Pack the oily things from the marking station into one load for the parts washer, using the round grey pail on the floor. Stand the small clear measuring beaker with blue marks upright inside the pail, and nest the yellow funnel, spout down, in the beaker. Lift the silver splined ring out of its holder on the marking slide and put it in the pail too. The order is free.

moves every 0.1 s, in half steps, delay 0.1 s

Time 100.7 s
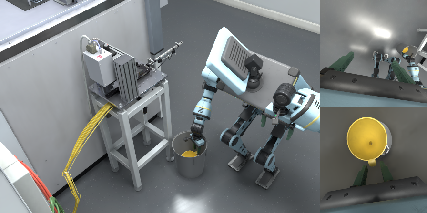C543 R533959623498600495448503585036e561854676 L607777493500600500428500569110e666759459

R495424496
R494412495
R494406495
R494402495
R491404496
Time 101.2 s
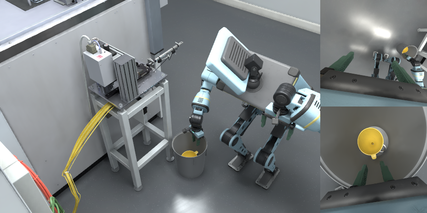C543 R531934621498600495448503585036e559844686 L607777493500600500428500569110e666759459

R492408494
R494418495
R495434496
R497452498
R497468498
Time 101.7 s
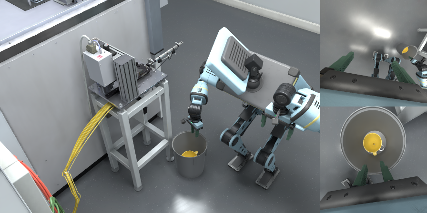C543 R529914620498600495448503585036e555836692 L607777493500600500428500569110e666759459

R498482499
hold
hold
hold
hold
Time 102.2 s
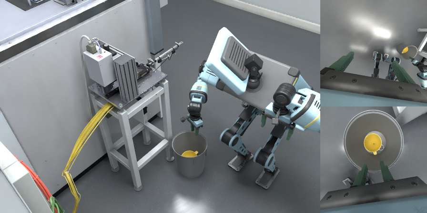C543 R529912620498600495448503585036e555836692 L607777493500600500428500569110e666759459

hold
hold
hold
hold
hold
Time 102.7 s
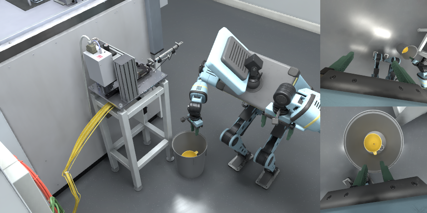C543 R529912620498600495448503585036e555836692 L607777493500600500428500569110e666759459

done
